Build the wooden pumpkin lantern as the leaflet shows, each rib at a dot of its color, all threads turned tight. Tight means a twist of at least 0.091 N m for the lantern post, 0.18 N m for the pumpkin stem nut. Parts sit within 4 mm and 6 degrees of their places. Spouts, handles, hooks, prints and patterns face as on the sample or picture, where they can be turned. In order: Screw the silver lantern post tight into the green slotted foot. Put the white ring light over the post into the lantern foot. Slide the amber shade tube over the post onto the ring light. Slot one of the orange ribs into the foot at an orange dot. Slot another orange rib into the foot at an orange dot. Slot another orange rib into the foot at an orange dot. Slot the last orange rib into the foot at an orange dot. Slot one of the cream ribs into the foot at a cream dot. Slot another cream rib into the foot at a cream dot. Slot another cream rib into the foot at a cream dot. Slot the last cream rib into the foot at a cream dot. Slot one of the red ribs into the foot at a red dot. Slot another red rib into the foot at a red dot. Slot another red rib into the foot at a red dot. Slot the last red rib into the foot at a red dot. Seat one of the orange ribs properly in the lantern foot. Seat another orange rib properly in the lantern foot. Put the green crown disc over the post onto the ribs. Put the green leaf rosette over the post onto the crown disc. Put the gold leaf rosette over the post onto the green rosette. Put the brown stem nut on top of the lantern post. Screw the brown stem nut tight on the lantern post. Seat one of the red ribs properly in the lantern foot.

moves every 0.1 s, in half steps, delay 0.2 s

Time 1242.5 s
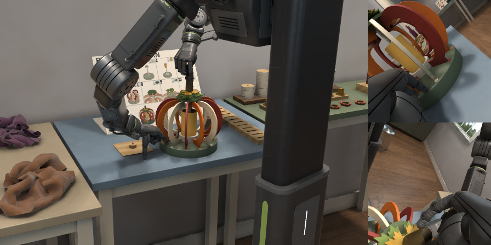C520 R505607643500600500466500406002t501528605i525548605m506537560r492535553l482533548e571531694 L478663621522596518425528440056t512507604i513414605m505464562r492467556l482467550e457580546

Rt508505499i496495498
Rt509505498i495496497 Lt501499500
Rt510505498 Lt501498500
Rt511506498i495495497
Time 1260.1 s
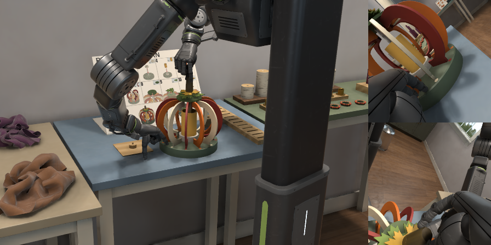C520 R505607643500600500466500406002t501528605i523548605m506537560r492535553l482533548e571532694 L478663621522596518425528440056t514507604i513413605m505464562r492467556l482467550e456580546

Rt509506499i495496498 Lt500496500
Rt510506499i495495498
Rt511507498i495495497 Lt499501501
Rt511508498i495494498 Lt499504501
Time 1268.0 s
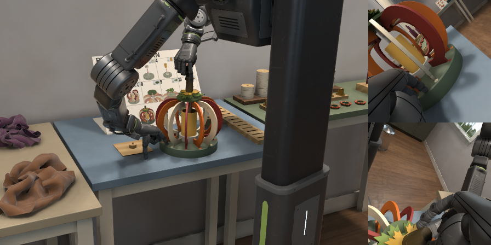C520 R505607643500600500466500406001t502528604i525547605m506537562r492534555l482533550e571532694 L478663621522596518425528440054t513505605i512414604m505464562r492467556l482467550e457580546

Rt509504498i494494497 Lt500499500
Rt509505498i494494497r500500501
Rt510505498i494493497
Rt509507498i495493497l500500501
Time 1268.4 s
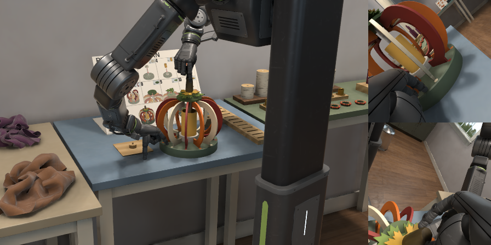C520 R505607643500600500466500406005t504526604i522550606m506537562r492534555l482533550e571532694 L478663621522596518425528440057t513508604i512413604m505464562r492467556l482467550e457580546

Rt508508498 Lt500498501
Rt504499500i498500500
Rt502497500i498503500
Rt502495500i499505500
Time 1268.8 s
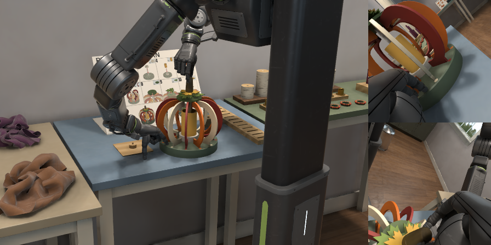C520 R505607643500600500466500406009t512523604i514552605m506537563r492534556l482533550e571532694 L478663621522596518425528440057t513508604i512413604m505464562r492467556l482467550e457580546

Rt499496500 Lt500499500
Rt493498500i506501500
Rt487502500i511497500
Rt486506500i514494500
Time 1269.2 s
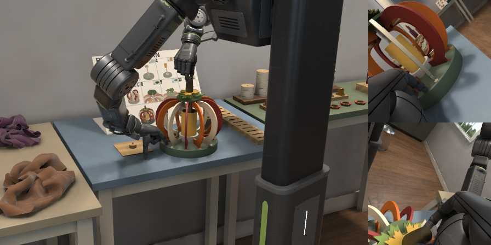C520 R505607643500600500466500406016t514519604i513556605m506537563r492534556l482533551e571532694 L478663621522596518425528440055t513507604i512413604m505464562r492467556l482467550e457580546

Rt491507499i509493499
Rt499508500i502492499
Rt505509499i496491498
Rt507510499i493490497
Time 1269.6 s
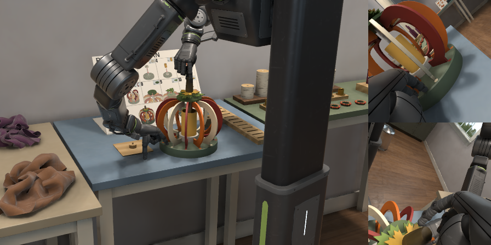C520 R505607643500600500466500406010t499522605i526552605m506537563r492534556l482533551e571532694 L478663621522596518425528440056t513507604i512413604m505464562r492467556l482467550e456580546

Rt507505500i495493498 Lt500499500
Rt507504500i495494498
hold
Rt508504498i494494497 Lt500499500
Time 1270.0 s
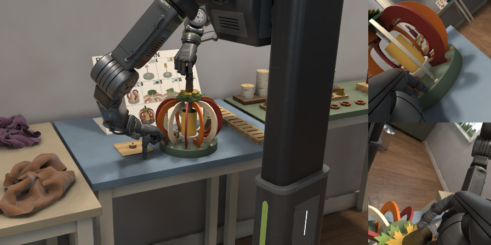C520 R505607643500600500466500406002t502527604i524548605m506537563r492534556l482533551e571532694 L478663621522596518425528440056t512507604i512413604m505464562r492467556l482467550e457580546

Rt509504498i494494497 Lt501498500i502515503
Rt510505498i494494497 Lt501497500
Rt510506498i495493497 Lt501497500
Rt509507498
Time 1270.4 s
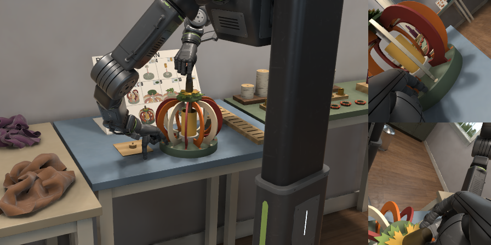C520 R505607643500600500466500406007t505525604i519550605m506537563r492534556l482533551e571532694 L478663621522596518425528440055t513506604i513413604m505464562r492467556l482467550e457580546

Rt508508498 Lt499502501
Rt504498500i498501500 Li501515503
Rt503495500i498505500 Lt499503500
Rt502495500 Lt499504499
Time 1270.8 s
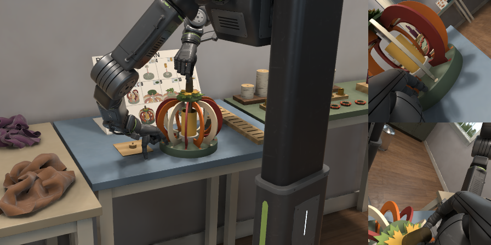C520 R505607643500600500466500406009t511523604i514552605m506537563r492534556l482533551e571532694 L478663622522596518425528440053t513504605i513413604m505464562r492467556l482467550e457580546

Rt496496500i503503500
Rt489500500i509499500
Rt486505500i513495500
Rt488507500i511494500 Lt500502499
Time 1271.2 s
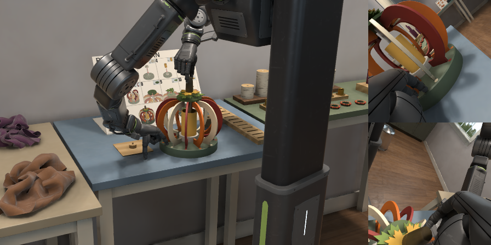C520 R505607643500600500466500406017t511518604i514556605m506537563r492534556l482533551e571532694 L478663622522596518425528440055t513506604i513413604m505464562r492467556l482467550e457580546

Rt495508500i505493499
Rt503509499i498491498
Rt507510499i494490497
Rt508506500 Li501515503
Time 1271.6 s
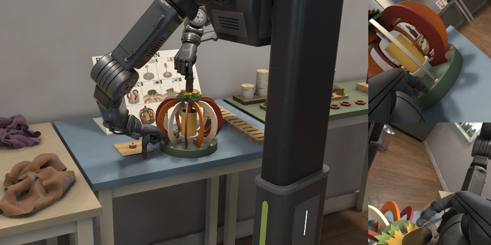C520 R505607643500600500466500406006t499525604i526549605m506537563r492534556l482533551e571532694 L478663621522596518425528440056t512508604i513413604m505464562r492467556l482467550e457580546

Rt507504500 Lt500499500
Ri495494498
Rt508504499 Lt501497501
Rt509503499i494494498 Lt501495501
Rt510504498i494494497
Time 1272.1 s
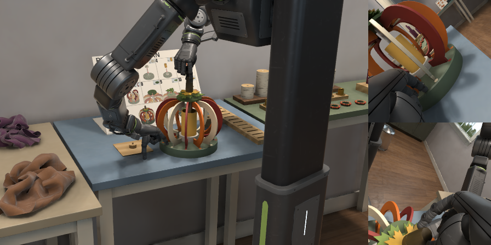C520 R505607643500600500466500406002t502528604i523548605m506537563r492534556l482533551e571532694 L478663621522596518425528440057t512508603i513413604m505464562r492467556l482467550e457580546

Rt511505498i494494497
Rt510506498i495493497
Rt509507498 Lt500503500
Rt506507499i499492498 Lt499504500
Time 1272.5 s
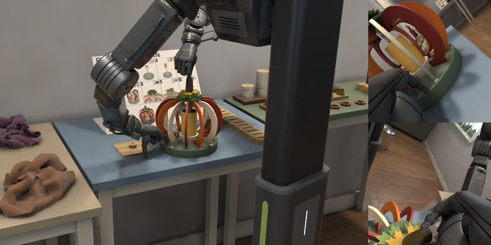C520 R505607643500600500466500406007t507524604i517551605m506537563r492534556l482533551e571532694 L478663621522596518425528440052t513503604i513413604m505464562r492467556l482467550e457580546

Rt505502500i500497499 Lt499504500
Rt504496500i499503500 Lt499504499
Rt503494500i499505500 Lt500504499
Lt500503499
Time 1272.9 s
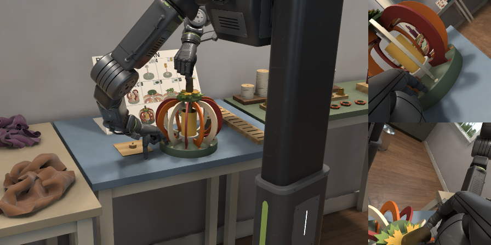C520 R505607643500600500466500406009t511523604i513552606m506537563r492534556l482533551e570532694 L478663621522596518425528440054t513505605i513413604m505464562r492467556l482467550e457580546

Rt500497500
Rt499499500
Ri501500500
Rt500501500i500501500
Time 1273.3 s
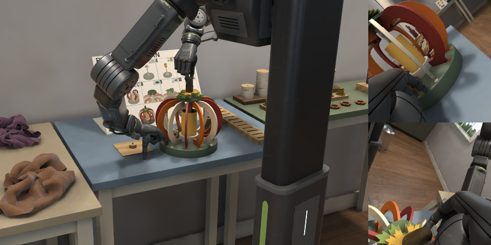C520 R505607643500600500466500406017t513517604i512557606m506537563r492534556l482533551e571532694 L478663621522596518425528440057t513508604i513413604m505464562r492467556l482467550e457580546

Rt500502501i500502500 Lt500500499
Rm499500500r500500499l500500499
Lt500499500
Rt500499500i500504500 Lt500498500
Rt499491501i500510501 Lt500497501
Rt500481501i500520501 Lt501495501
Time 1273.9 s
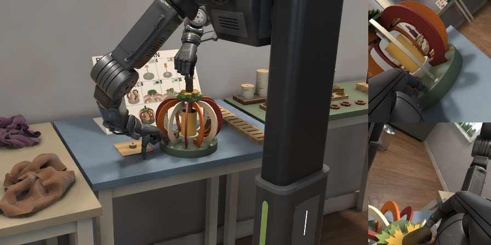C520 R505607643500600500466500406017t513519605i513559606m505537563r492534555l482533550e571532694 L478663621522596518425528440057t513508603i513413604m505464562r492467556l482467550e457580546

Rt500478499i500522499 Li501515503
Rt500480497i500520497
Rt500487497
Lt500499500
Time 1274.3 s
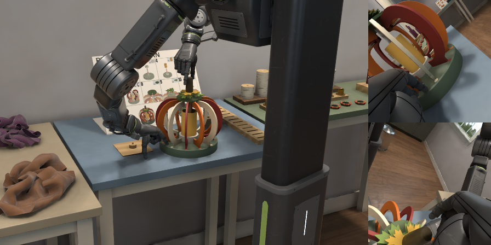C520 R505607643500600500466500406046t513500606i513580606m505537563r492534555l482533550e571532694 L478663621522596518425528440053t513504604i513413604m505464562r492467556l482467550e457580546

hold
Lt500501500
Rt500505501i500499500 Lt499503500
R504508499t500510499i500493502 Lt499504500
R506518500502500501500t500513494i500489497
R506520500t500514488i500485490 Lt500504500
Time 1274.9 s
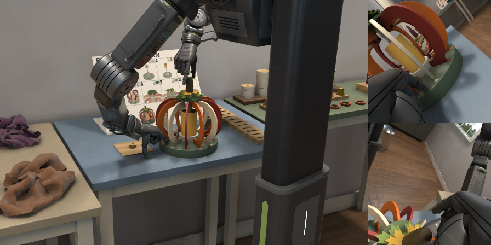C520 R505607643500600500466500406057t513492604i513588604m505537563r492534555l482533550e571532694 L478663621522596518425528440053t513504604i513413604m505464562r492467556l482467550e457580546

Rt500511488i500488486 Lt500503499
Rt501511492i501491490
R500502500t501509496i501491495
Rt500501499i500498499m500500499 Lt500499501
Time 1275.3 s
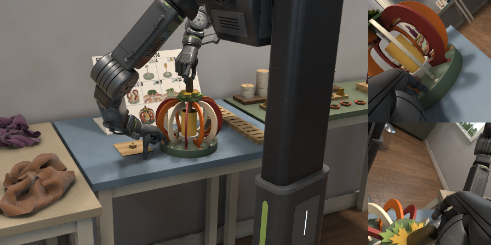C520 R506610643500600500466500406032t513509593i513570594m505537563r492534555l482533550e571533694 L478663621522596518425528440057t513508604i513413604m505464562r492467556l482467550e457580546

Rt499500500i500499500m500499500
Rt499500500i500499500
Rt500503499i501496499m500500499
Rt501504499i501494499m500500497r500500497l500500498
Rt501502500i500498500m500501500r499500500l500500501
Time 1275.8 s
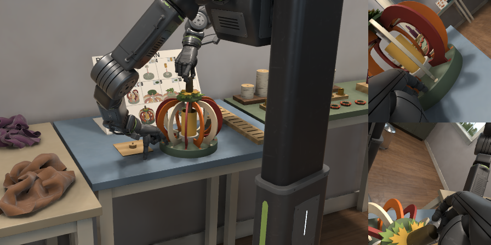C520 R506610643500600500466500406024t513514591i513565592m505536563r492534555l482533550e571533694 L478663621522596518425528440056t513507604i513413604m505464562r492467556l482467550e457580546

Ri500498500m500500501l500500501 Lt500499500
Rt500499501i500501501r500500502
R500502500t500501499i501496499
Rt501511497i502488496m500500498r500500498l500500498
Rt500505500i500496500m500500501r500499500l501500500
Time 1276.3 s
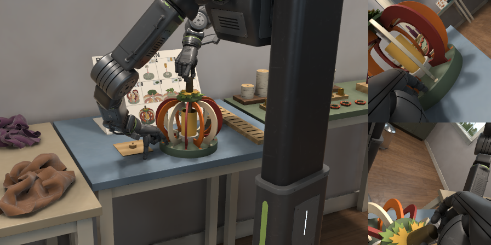C520 R506610643500600500466500406020t514517591i514561591m505537562r491534555l482533550e571533694 L478663621522596518425528440056t513507604i513413604m505464562r492467556l482467550e457580546

Rt501508501i500497502m500500501
Rt500504500i500498500m500500501r500500501
Rt501509496i502488495m500500498r500501498l500500498 Lt500501500
Rt501515492i503483490m500500497r500500497 Lt500501500
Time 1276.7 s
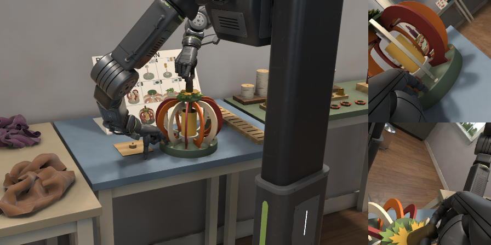C520 R506610643500600500466500406011t514523590i515555591m505536562r492533555l482533550e570533694 L478663621522596518425528440055t513506604i513413604m505464562r492467556l482467550e457580546

Rt501511494i503487493
Rt501515493i502484492m500500497r500500498l501500498
Rt502518491i501482490r500500498
Rt502520489i501480488m500500497r500500498l501500498
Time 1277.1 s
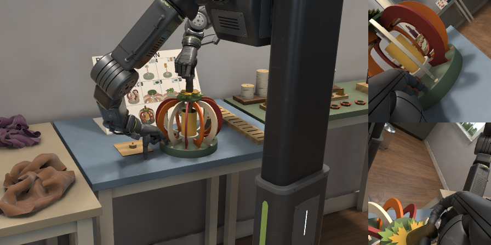C520 R505610643500600500466500406009t515523590i518554591m505537560r492533553l482533548e570533694 L478663621522596518425528440055t513506605i513413604m505464562r492467556l482467550e457580546

Rt504523487i500479486r500500498l500500498
R502500501t505524485i504477484m500500497r500500498 Lt499502500
Rr500500498l500500498
Rm500500498r500501498
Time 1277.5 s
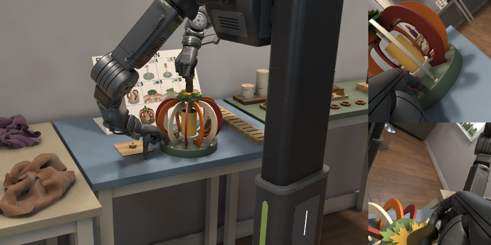C520 R506610643500600500466500406009t513523591i515554592m505537557r492533551l483533546e570533694 L478663621522596518425528440055t513506605i512413604m505464562r492467556l482467550e457580546

R500502500500502500500
R500504500498508501500m500501498l500501499
R500504500498514501500
R500506500500520500500t505523485i505477484r499501499
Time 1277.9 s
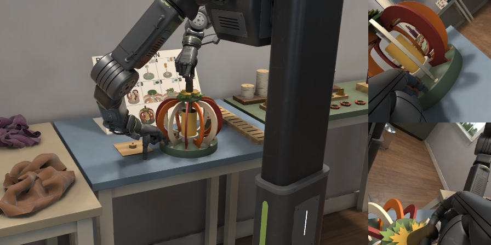C520 R506610643500600500466500406009t513524591i515554592m505537554r492534548l482533544e571533694 L478663621522596518425528440057t512508604i512413604m505464562r492467556l482467550e457580546

R500508500500522500500 Lt500499500
R502508501500524500500 Lt501499500
R502510501500524500500t504522487i505478485r500501499l500501499e505486504
R502510501500524500500
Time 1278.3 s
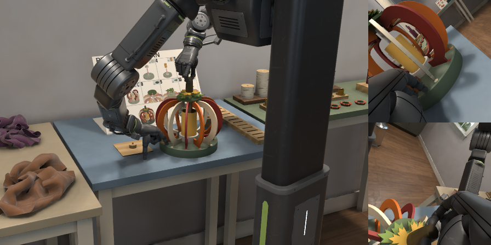C520 R506610643500600500460500408009t514524591i515554592m505538553r492535548l482534543e572533694 L478663621522596518425528440057t512508604i512413604m505464562r492467556l482467550e457580547

R502510501500524500500
R501508502500526500500
R501508502500526500500
R501508502500526500500t505523486 Lt501499500i502515503
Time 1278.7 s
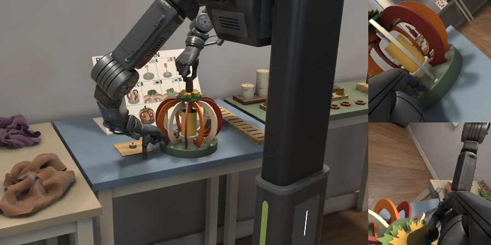C520 R506610643500600500447500415010t514524591i515554592m505538553r491536547l482535542e572530695 L478663621522596518425528440056t513507604i512413604m505464562r492467556l482467550e457580547

R502508501500524500500e506496502
R502508501500524500500e510508501 Lt501498500
R502508501500524500500e513518499
R502508501500524500500 Lt500498500
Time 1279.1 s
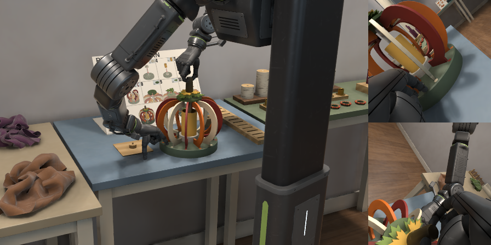C520 R506610643499600500436500423010t514524591i515554592m505538553r492536547l482535542e573528695 L478663621522596518425528440056t513507604i513413604m505464562r492467556l482467550e456580547

R502508501500524500500 Lt500498500
R502508501498524499500 Lt500498501
R502508501498526499500 Lt499501501
R502508501500526500500 Lt499502500
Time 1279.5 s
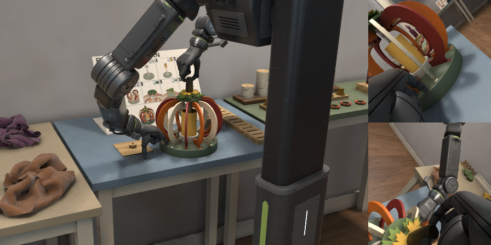C520 R506610643499600500428500431009t513524591i515554592m505538553r492536547l482535542e575530695 L478663621522596518425528440054t513505604i513413604m505464562r492467556l482467550e457580547

R501508502500526500500
R501508502500524500500 Lt499503499i501515503
R502508501500524500500
R502508501500524500500
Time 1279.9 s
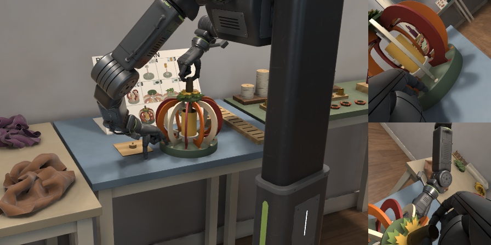C520 R506610643499600500419499441009t512524591i515554592m505538553r492536547l482535542e579534695 L478663622522596518425528440054t513505604i513413604m505464562r492467556l482467550e457580547

R502508501500526500500
R502508501500526500500 Lt500501499
R502508501500524500500e514524496
R502508501500518500500e509518496
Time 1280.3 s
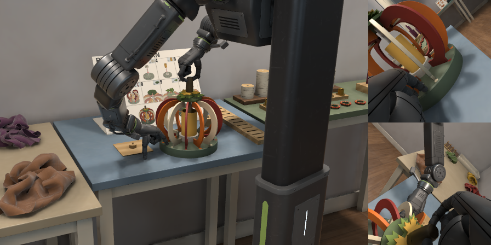C520 R506610643500600500413500452009t512524591i515554592m505538553r492536547l482535542e582538695 L478663621522596518425528440056t512507604i513413604m505464562r492467556l482467550e457580547

Lt501499500
Lt501498500
Lt501497501
Lt501496501
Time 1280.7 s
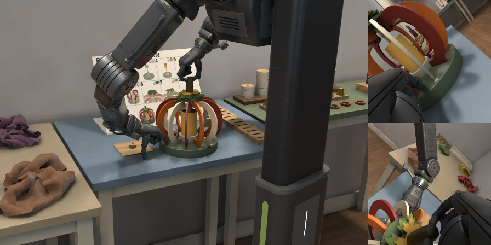C520 R506610643499600500408499460009t511524591i515554592m505538553r492536547l482535542e584541694 L478663621522596518425528440057t512508603i513413604m505464562r492467556l482467550e457580547

Lt500499501
Rt508523486i505477484 Lt500500501
R502508501501504498500 Lt500501500
R502508501501510498500
